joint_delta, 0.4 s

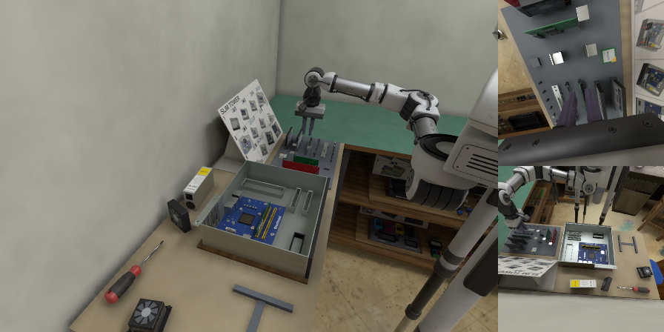R joints 72 99 -82 91 -81 97 -91, 730 -233 119, 0 0 -100, 93 38 0, 16. Torso joints 557. Base. Camera 228 666 623, 56 -61 -56, -73 -68 0

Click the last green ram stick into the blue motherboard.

R490475472384465481387500 B500500500
